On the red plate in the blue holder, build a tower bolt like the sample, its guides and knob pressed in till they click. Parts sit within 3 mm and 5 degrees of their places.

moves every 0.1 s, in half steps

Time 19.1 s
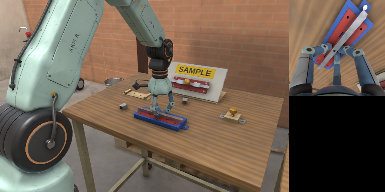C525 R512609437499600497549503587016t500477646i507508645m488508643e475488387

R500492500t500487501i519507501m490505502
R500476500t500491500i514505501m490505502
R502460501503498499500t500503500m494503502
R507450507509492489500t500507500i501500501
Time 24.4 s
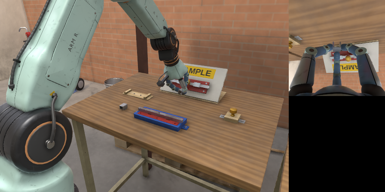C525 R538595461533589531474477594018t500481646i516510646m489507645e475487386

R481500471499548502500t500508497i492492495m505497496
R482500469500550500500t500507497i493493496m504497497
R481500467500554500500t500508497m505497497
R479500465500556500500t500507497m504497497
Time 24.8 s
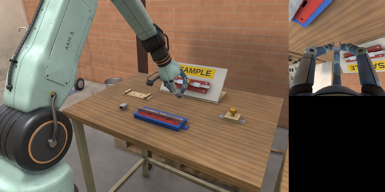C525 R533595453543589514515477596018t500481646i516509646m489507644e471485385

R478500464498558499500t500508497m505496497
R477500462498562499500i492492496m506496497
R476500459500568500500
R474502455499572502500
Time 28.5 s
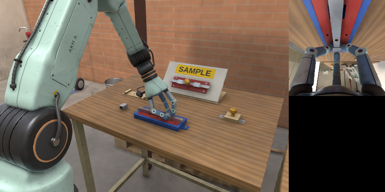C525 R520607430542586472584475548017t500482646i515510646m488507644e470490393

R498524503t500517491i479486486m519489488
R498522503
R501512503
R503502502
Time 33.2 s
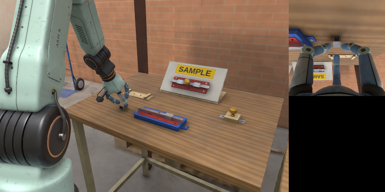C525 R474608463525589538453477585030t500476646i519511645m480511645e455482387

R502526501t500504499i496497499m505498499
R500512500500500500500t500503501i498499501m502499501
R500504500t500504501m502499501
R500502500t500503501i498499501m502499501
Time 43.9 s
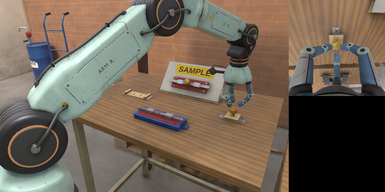C525 R582601433503600502589496546025t500477645i517510644m484510644e508513386

R503546502t500499501i501500501m499500501
R500530500498500503500t500505499i494496498m505497498
R498512499t500495502i508505504m491505504
Rt500500502i507504504m492505505
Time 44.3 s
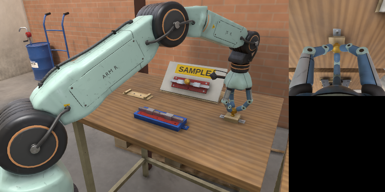C525 R583605433500600500589500546019t500480645i515509643m487508642e512520388

R500512500t500501500i499499501m499500502
Ri494497498m505497499
R500500500t500504498i492495497m508495497
Rt500505498i493496497m507496497
Rt500506498i493496497m507496497
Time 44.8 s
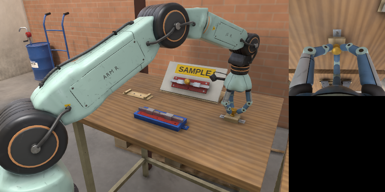C525 R583607433500600500589500546022t500480645i516509645m484509645e512521388

Rt500507498i492496497m508496497
Rt500507497i491495496m509495496
R500500500t500508497i490494495m510494495
Rt500509496i489493494m511493494
Ri488493494m512493494
Rt500510496i487492493m513492493
Rt500511495i486492492m514492492
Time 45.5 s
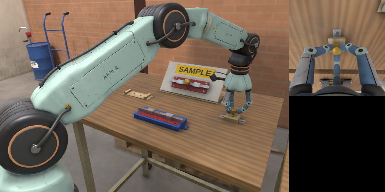C525 R583607433500600500589500546021t500481645i515509645m485509645e512521388

R500498500
R500486500
R498470499
R496454500502500497500
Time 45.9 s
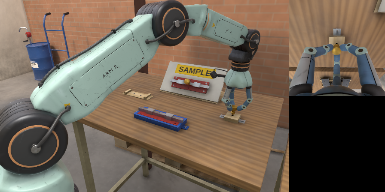C525 R582602433500600500589500546020t500481645i515509645m485509645e511519387

R490444501503500495500
R476446501508500488500t500513494i485490491m516490491
R460458503514500483500t500515493i482489489m518489489
R447474502516500479500t500517491i480488487m520488487
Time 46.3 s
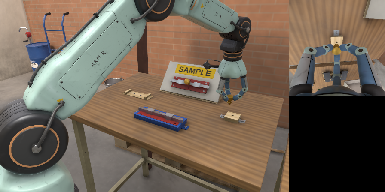C525 R578593433509599507588489546020t500481645i515508645m485509645e503505384

R442488501518500476500t500518491i479487486m521487486
R438496501519500477500
R432498499520500480500
R423500501516500486500
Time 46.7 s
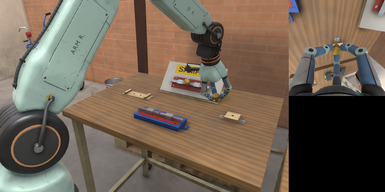C525 R562591434527594523584466542020t500481645i515508645m485508645e487488378

R415500503509500494500
R399500507503498502500
R385500510498498511500
R379498511484500525500
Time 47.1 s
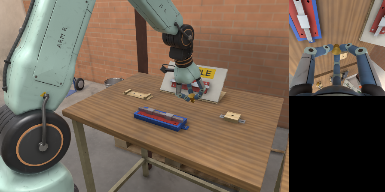C525 R542591435526593525584466542020t500481645i515508645m485508645e474480374

R385498510469500537500
R401500510467500536500
R415506510473500528500
R432516506482500517500
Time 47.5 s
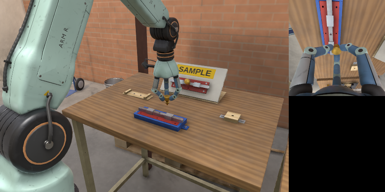C525 R517592437503600503589496546020t500481645i515508645m485508645e471481377

R448524503490500508500
R473522502
R492516502
hold
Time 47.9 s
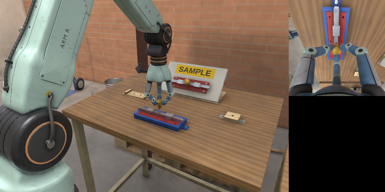C525 R512597437501600500589499546020t500481645i515508645m485508645e471482380

hold
hold
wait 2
R501506498498500503500
R501512498497500505500
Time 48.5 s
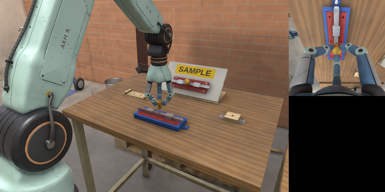C525 R512597437499600499589501546020t500481645i515508645m485508645e471483380

R501512498
R501510498
R498508499
R500506500
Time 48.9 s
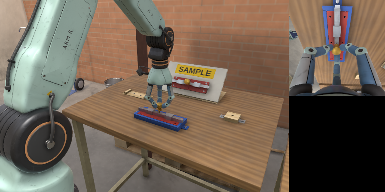C525 R512600436498600499589502546020t500481645i515508645m485508645e472484382

R500506500t500518490i480487487m520486487
R500506500
R500504500
hold
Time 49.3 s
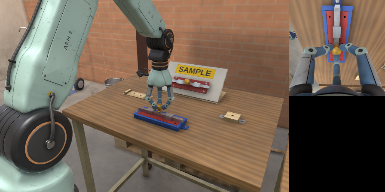C525 R512601436498600499589502546020t500481645i515508645m485508645e473484382

hold
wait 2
R500506500t500521488i476485483m524484483
R500512500t500522488
R500514500m524484482
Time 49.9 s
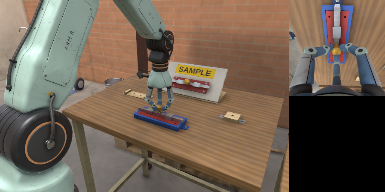C525 R512602436498600499589502546019t500481645i515508644m485508644e473485383

R500516500
R500520500
R500524500t500521489i474486482m526486482
hold
hold
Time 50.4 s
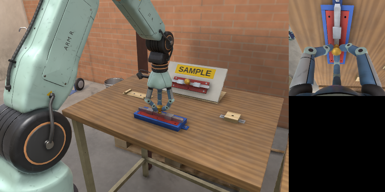C525 R512603436498600499589502546019t500481645i514508644m485508644e473485383

R500512500
R500504500
R500498500
R500494500
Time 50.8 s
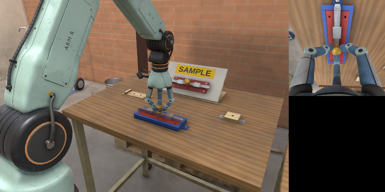C525 R512602436498600499589502546019t500481645i515508644m485509644e473485383

R500492500
hold
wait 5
R500500500t500511495i486492492m514492492
R500502500t500500499i499500500m501500500
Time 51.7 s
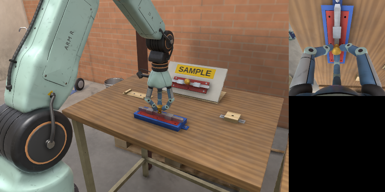C525 R512602436498600499589502546020t500481645i515508645m485509644e473485383

R500502500t500498500i502501500m498501500
R500500500t500496500i503502500m497502500
R500498500t500496500i503502500m497502500
R500494500
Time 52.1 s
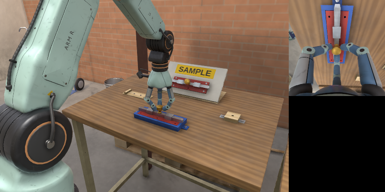C525 R512602436498600499589502546027t500477645i518510645m482511645e473485383

R500482500i504502501m497502501
R499466497t500494501i508505501m493504501
R494444491509500494500t500490501i510506501m490506501
R489428484520500487500i508505501
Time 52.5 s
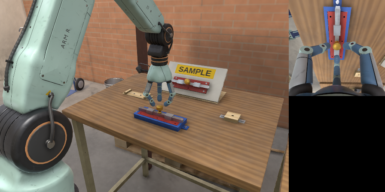C525 R512594436500600501589499546042t500470646i525514646m475514646e470481378

R481424471530500479500
R476430463535500475500i503502500m497501500
R475444465530500479500
R481458471521500485500
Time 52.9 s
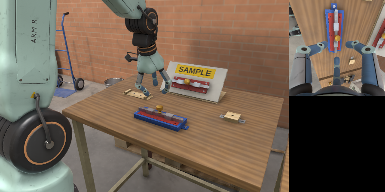C525 R507579429516595525587474543053t500465646i530517646m470517646e454470357

R489474481510500492500
R494488491
R498496499
hold
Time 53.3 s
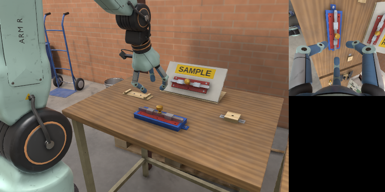C525 R506575427520594529586469541054t500465646i531518646m470517646e450469351

hold
hold
hold
hold
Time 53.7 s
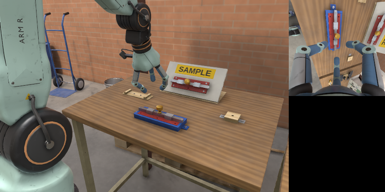C525 R506575427520594529586469541054t500465646i531518646m470517646e450469351

hold
hold
hold
hold
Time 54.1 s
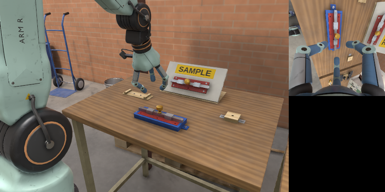C525 R506575427519594529586469541054t500465646i531518646m470517646e450469351

done
